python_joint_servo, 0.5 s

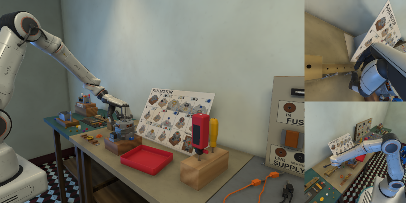R joints -12 20 108 -72 64 76, 628 -34 55, -11 -20 -97, 64 -76 8, 2, tips 24 49 154, 26 84 157, 9 62 106, -14 57 94, -30 55 85. Torso joints 399. Base. Camera -80 -742 366, 81 56 -17, 57 -82 -1
arm.servo_j([-0.208, 0.350, 1.891, -1.260, 1.109, 1.322])
arm.gripper.move(0.002)
arm.move_thumb(0.024, 0.049, 0.154)
arm.move_index(0.026, 0.084, 0.157)
arm.move_middle(0.009, 0.062, 0.106)
arm.move_ring(-0.014, 0.057, 0.094)
arm.move_little(-0.030, 0.055, 0.085)
torso.move(0.399)
base.move(0.000, 0.000, 0.000)

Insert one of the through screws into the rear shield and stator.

arm.servo_j([-0.207, 0.388, 1.892, -1.276, 1.081, 1.370])
arm.move_little(-0.029, 0.055, 0.085)
